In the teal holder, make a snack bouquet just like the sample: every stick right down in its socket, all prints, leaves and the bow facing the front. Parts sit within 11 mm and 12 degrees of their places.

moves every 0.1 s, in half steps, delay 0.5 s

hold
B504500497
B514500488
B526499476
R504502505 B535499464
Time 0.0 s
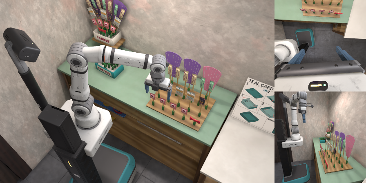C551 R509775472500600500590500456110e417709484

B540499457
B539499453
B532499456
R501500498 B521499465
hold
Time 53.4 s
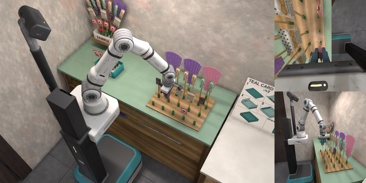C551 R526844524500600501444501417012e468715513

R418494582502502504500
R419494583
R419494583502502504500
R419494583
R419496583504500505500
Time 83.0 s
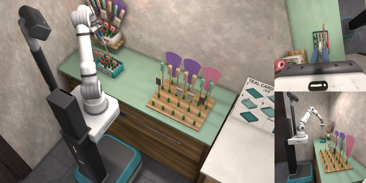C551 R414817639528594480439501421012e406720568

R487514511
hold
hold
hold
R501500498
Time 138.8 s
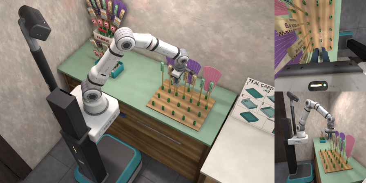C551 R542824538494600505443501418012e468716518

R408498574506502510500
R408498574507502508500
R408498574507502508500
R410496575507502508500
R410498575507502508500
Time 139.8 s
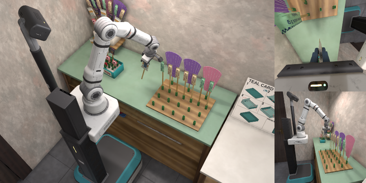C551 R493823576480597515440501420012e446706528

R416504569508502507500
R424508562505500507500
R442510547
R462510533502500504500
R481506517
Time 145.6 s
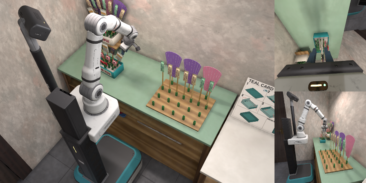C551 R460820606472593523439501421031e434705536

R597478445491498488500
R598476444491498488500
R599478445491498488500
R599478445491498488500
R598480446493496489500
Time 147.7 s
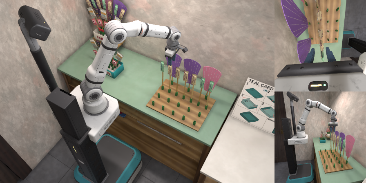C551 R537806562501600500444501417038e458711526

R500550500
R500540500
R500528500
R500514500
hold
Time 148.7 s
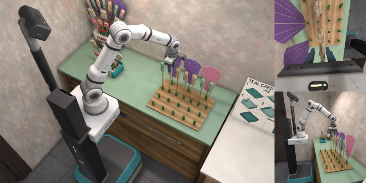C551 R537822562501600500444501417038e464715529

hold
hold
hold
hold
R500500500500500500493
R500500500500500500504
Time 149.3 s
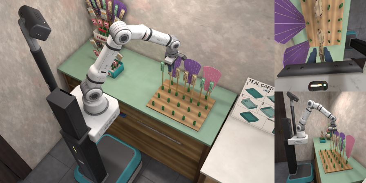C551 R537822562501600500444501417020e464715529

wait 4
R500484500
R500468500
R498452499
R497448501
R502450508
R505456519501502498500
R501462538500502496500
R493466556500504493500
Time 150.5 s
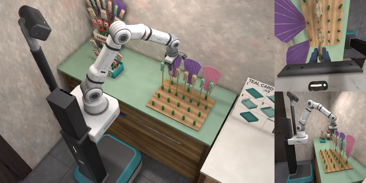C551 R537819562501600500444501417017e463714528

R468472567499504490500
R445480570498502492500
R422486566497500494500
R410490563496500495500
R405492563496500495500
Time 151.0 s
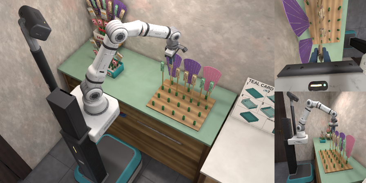C551 R537807566502600501444502417016e459712528

R405494560494500494500
R405496560494502494500
R405496560495502497500
R405496560495500497500
R405496560496500495500
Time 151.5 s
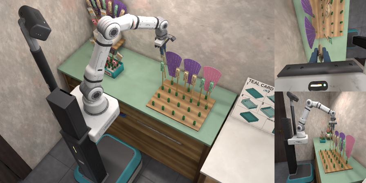C551 R522802583509600498442504418016e448708532

R405498560496500495500
R406498561496500495500
R406498561496500495500
R405498563496502495500
R405498563496502495500
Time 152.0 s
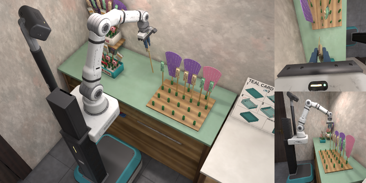C551 R497801599514599493442502419016e436705536

R405500563496502495500
R406500561496500495500
R406500561494500494500
R406500561496500495500
R405500563496502495500
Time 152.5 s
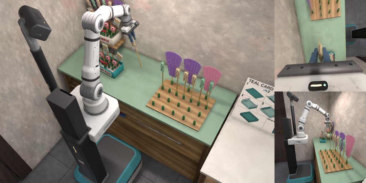C551 R472800615519597488442502419016e428706543

R405498560496502495500
R405498560496500495500
R403500559498500496500
R403500559498502496500
R403500559498502496500
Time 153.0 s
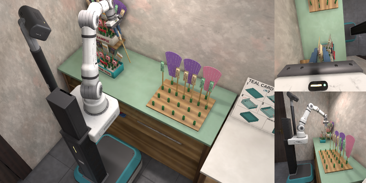C551 R447800631525596484441502419016e420711555

R403502559497500498500
R402508556498500499500
R405514556498500499500
R412522551498500496500
R425532542498502496500
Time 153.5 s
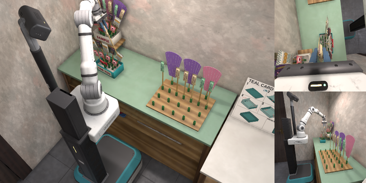C551 R422800647529594480440502420016e410720569

R447534527498502496500
R471530513498500496500
R488518505
hold
hold
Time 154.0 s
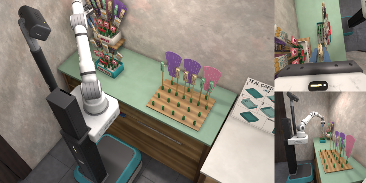C551 R397802662531593478440501420016e397737584

hold
hold
hold
R502500497
R503502495
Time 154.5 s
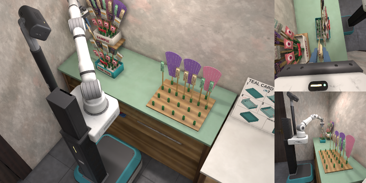C551 R389808665533591476439501420016e392746590

R506502494
R506502494
R505504496
R503508495
R503510495
R504510498
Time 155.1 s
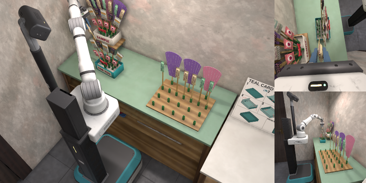C551 R389809665533591476439501420016e393745589

R504510498
R504512498
R505510496
R505510496
R504510498
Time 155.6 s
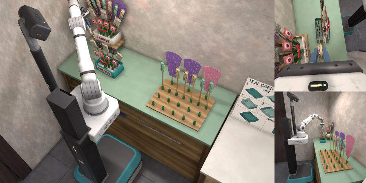C551 R391810664533591476439501420016e393744588

R504510498
R504510498
R505510496
R505512496
R504510498
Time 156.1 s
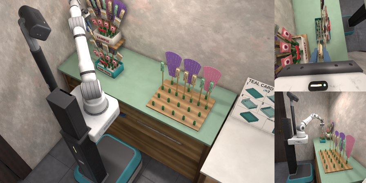C551 R392813663533591476439501420016e394743588

R504510498
R504510498
R504510498
R504508498
R502506497
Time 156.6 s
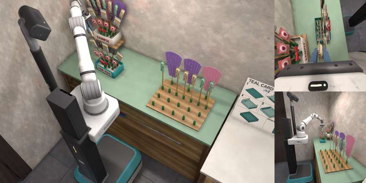C551 R393816662533591476439501420016e394743588

R504508498
R500500500
hold
hold
hold
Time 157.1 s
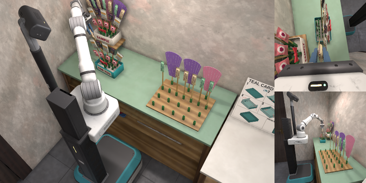C551 R394818662533591476439501420016e395742588

hold
hold
R500500500500502500514
hold
hold
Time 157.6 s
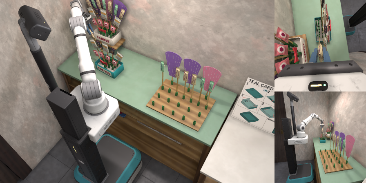C551 R394818662533591476439501420016e395742588

hold
hold
hold
hold
hold
R495486504
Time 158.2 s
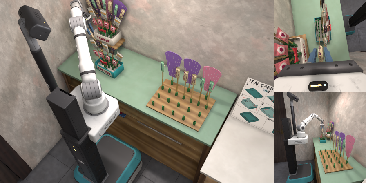C551 R394819662533591476439501421029e395742588

R491470508
R484456512
R481448512
R485450510
R494458503499500502507
R511464490
R529466478501498503500
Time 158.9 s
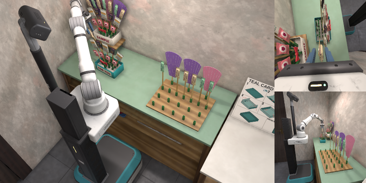C551 R393816663533591476439501421030e394743588

R554474460502498504500
R571482446504500505500
R585490438506500506500
R587496437505498507500
R588500436505498507500
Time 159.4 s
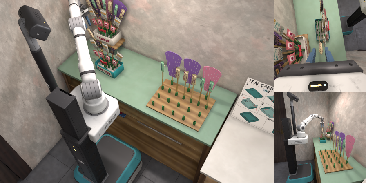C551 R391804664532592476439500421031e394743588

R587502437503500506500
R587502437504500505500
R587502437506498506500
R588502436506498506500
R591502435503500506500
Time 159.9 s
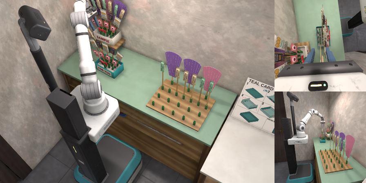C551 R409800651528594480440501420037e404724573

R590502437503500506500
R589502438504498505500
R587500437504498505500
R588502436504498505500
R588502436503500506500
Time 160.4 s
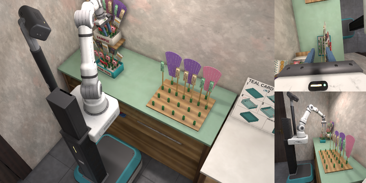C551 R432801634523596484441501419037e415711556

R588502436503500506500
R587502437504498505500
R587504437504498505500
R588502436504498505500
R590502437504500505500
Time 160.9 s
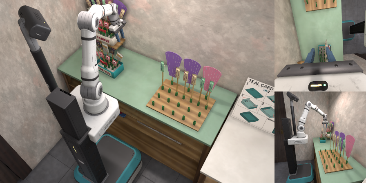C551 R456802618517598488442501419037e423706543

R590502437503500506500
R589502438503498506500
R587504437504498505500
R588504436504498505500
R588502436504500505500
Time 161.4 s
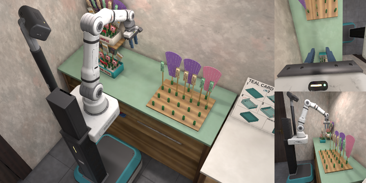C551 R479803601512599492443500418037e429703534

R589504438503500506500
R582508443503498506500
R575510451504498505500
R556510463
R537508476502500501500
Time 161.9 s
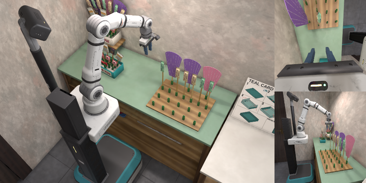C551 R502803585506600497444500417037e438704530

R518504489
hold
hold
hold
hold
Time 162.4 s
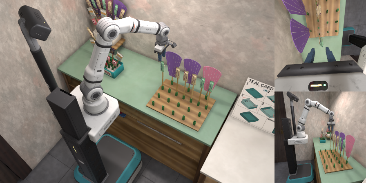C551 R523805571501600500444500417037e450708528

R500510500
R498520499
R500536500
R500546500
R500552500
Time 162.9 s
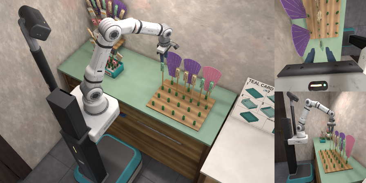C551 R525806570500600501444501417037e451708528

R500548500
R500540500
R500528500
R500514500
hold
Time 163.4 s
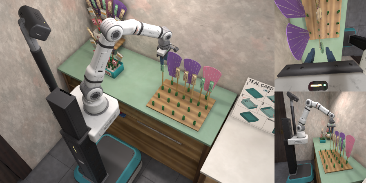C551 R525813570500600500444501417037e454710529

hold
R498500499500500500474
hold
hold
R500498500
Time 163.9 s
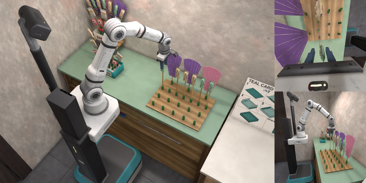C551 R525822570500600500444501417037e457712531

hold
R500500500500500500493
R500500500
hold
R500498500500500500504
hold
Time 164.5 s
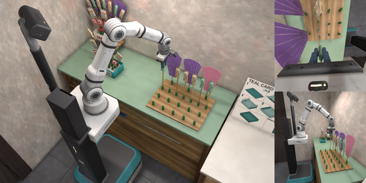C551 R525822570500600500444501417016e457712531

hold
R500500500
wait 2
R500484500
R500468500
R498454499
R498450499
R494452503
R485460510
R466466527499500497500
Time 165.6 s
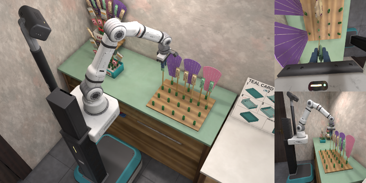C551 R525821570500600500444501417015e457712531

R446470540498500496500
R426474552498500496500
R415480559498502496500
R410486563498502496500
R409490565498502496500
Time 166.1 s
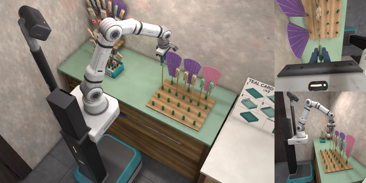C551 R523809571501600500444501417015e451708529

R409492565498500496500
R409492565498500496500
R409492565498500496500
R409492565498502496500
R412492564498502496500
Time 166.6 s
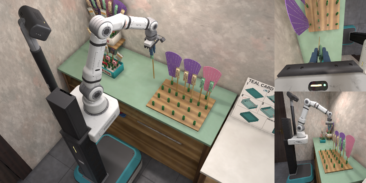C551 R505803584505600498444501417015e439704529

R412492564
R409494565498500496500
R409494565498500496500
R409492565498502496500
R409490565499502497500
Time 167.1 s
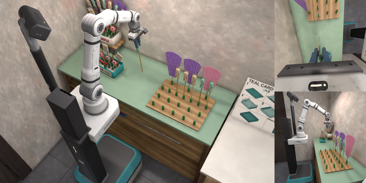C551 R481801601509599495443501418015e430703533

R409492565498500496500
R409492565498500496500
R409494565498500496500
R409494565499502497500
R409494565499502497500
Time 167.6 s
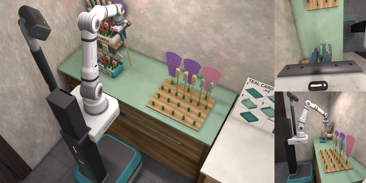C551 R457799618513599493442502418015e424705540

R407494564497502498500
R408498562497500498500
R408502562498502496500
R417512556498502496500
R426522547496504495500
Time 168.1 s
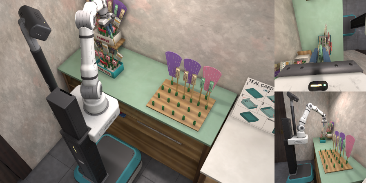C551 R433797635517598490442502419015e416709553

R449528533495504497500
R468524519495502497500
R487514506
hold
hold
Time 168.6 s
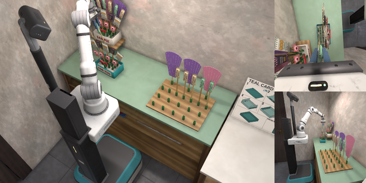C551 R409797651520597487440502420015e407719568

hold
hold
R500502500
R503504499
R503506499
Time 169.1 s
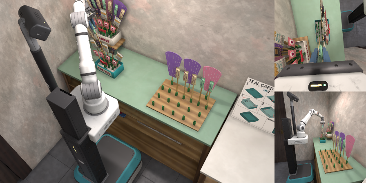C551 R401802656522596484439500421015e402726575

R503506499501500498500
R501508498
R501510498
R502512497
R504512498
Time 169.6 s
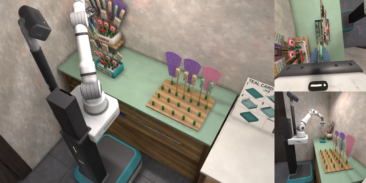C551 R401803656522596484439500421015e402726575

R504510498
R504510498
R504510498
R502510497
R501512498
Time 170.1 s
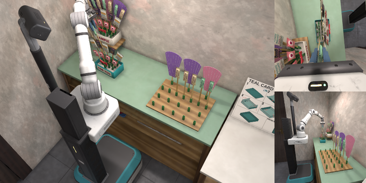C551 R402806655523596484439501421015e402726575

R501512498
R503512499
R504510498
R504510498
R502510497
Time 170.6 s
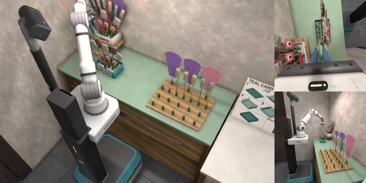C551 R403808655522596484439501421015e403726575

R502510497
R501510498
R503510499
R503508499
R502506497
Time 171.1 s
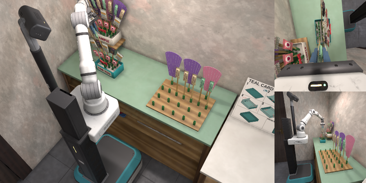C551 R403811654523596484439501421015e403727576

R501506498
R501506498
hold
R500500500
hold
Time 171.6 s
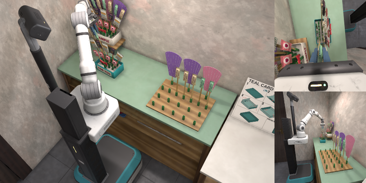C551 R404814654523596484439501421015e403727576

hold
R500500500
hold
hold
R500500500500500500515
hold
